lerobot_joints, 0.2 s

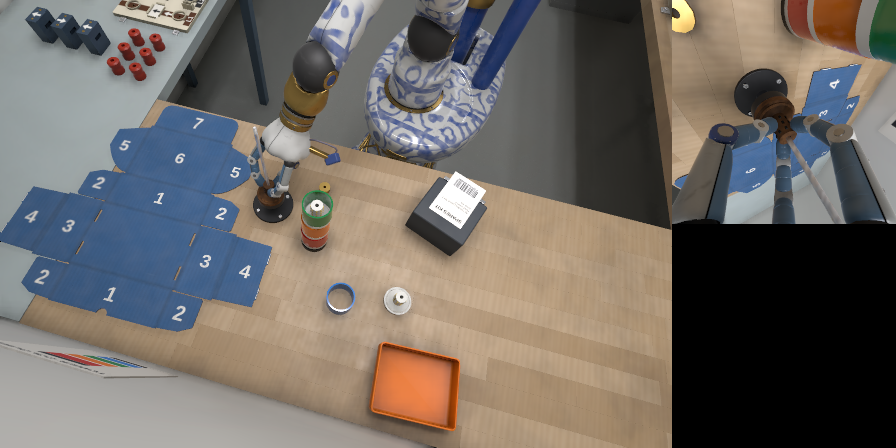R joints 10 11 -8 121 4 18 -3, 528 -145 90, 48 -15 -87, 83 -25 50, 19, tips 0 -17 145, 15 8 146, -16 8 146. Torso joints 415. Base. Camera 797 107 718, -37 -14 -92, -46 88 5
{"j1.pos": 9.9, "j2.pos": 11.3, "j3.pos": -7.7, "j4.pos": 121.2, "j5.pos": 3.5, "j6.pos": 17.6, "j7.pos": -3.3, "grip.pos": 13, "thumb_x.pos": 0.0, "thumb_y.pos": -17.0, "thumb_z.pos": 145.2, "index_x.pos": 15.4, "index_y.pos": 8.1, "index_z.pos": 145.8, "middle_x.pos": -15.7, "middle_y.pos": 8.2, "middle_z.pos": 146.0, "t1.pos": 414.8, "forward.pos": 0.0, "left.pos": 0.0, "turn_left.pos": 0.0}

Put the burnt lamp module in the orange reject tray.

{"j1.pos": 9.2, "j2.pos": 8.9, "j3.pos": -8.4, "j4.pos": 119.4, "j5.pos": 2.5, "j6.pos": 21.7, "j7.pos": -2.3, "grip.pos": 2, "thumb_x.pos": 0.0, "thumb_y.pos": -13.0, "thumb_z.pos": 144.2, "index_x.pos": 8.3, "index_y.pos": 5.2, "index_z.pos": 142.9, "middle_x.pos": -7.7, "middle_y.pos": 5.1, "middle_z.pos": 142.9, "t1.pos": 414.9, "forward.pos": 0.0, "left.pos": 0.1, "turn_left.pos": 0.0}
